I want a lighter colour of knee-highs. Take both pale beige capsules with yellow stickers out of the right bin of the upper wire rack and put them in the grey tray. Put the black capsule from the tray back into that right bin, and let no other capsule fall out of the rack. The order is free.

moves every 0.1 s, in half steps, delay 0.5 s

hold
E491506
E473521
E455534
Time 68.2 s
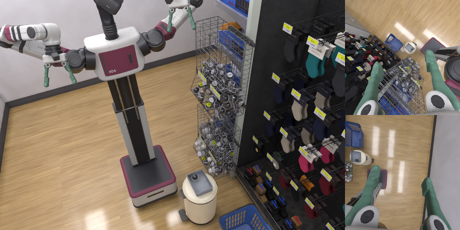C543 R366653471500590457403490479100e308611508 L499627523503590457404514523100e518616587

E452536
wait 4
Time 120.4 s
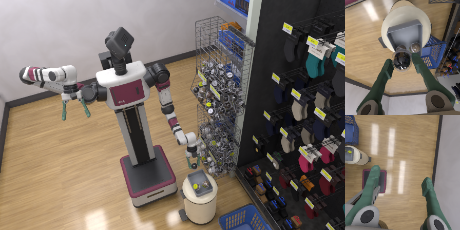C543 R366701471500590457403490479100e309660510 L507855501507594466593505535045e468776561

R500462500e500460500 L500460500e502460500
R500462500e500460500 L500460500e500460500
R500462500e500462498 L500464500e502460498
R500470500e497466490 L500472500e503460493
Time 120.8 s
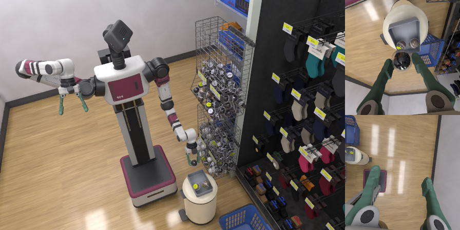C543 R366692471500590457403490479100e309651509 L507847501507594466593505535045e468767561

R500482500e497476490 L500480500e503470493
hold
R500498500
hold
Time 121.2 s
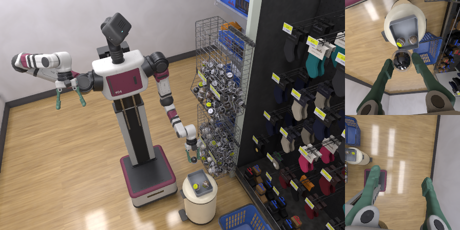C543 R366683471500590457403490479100e309642509 L507838501507594466593505535045e468758561

hold
hold
L501484506506502497500
L504468512513502494500
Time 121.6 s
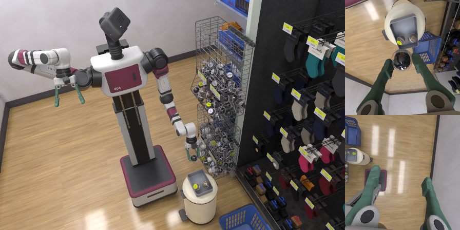C543 R366681471500590457403490479100e308639508 L507836501507594466593505535045e469754560

L507452517519504489500
L511436523524506484500
L513426530530506481500
L513422536532506481500
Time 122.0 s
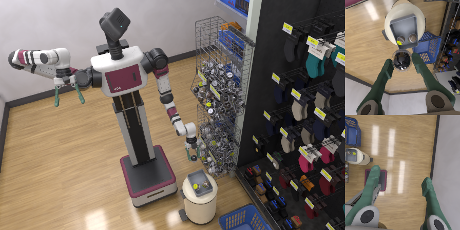C543 R366681471500590457403490479100e308639508 L507835501508594468594504535045e468754561

L516420538532506481500
L518422540531506479500
L516424542533506479500
L517424546534506481500
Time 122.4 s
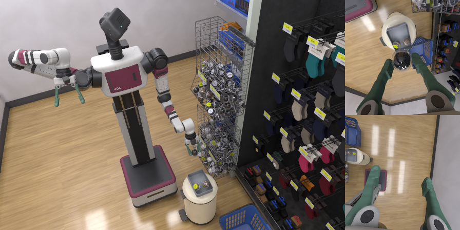C543 R366681471500590457403490479100e308639508 L509821506517597484594488531045e463754562

L519424548534506481500
L521426547533506479500
L521426549533506479500
L522426551534506481500
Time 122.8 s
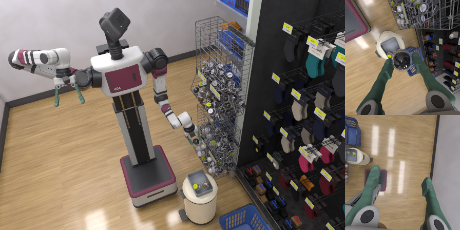C543 R366681471500590457403490479100e308639508 L512804515532595506592468521045e459754561

L522428553534506481500
L524430555533506479500
L527432559533506479500
L527436561534506481500
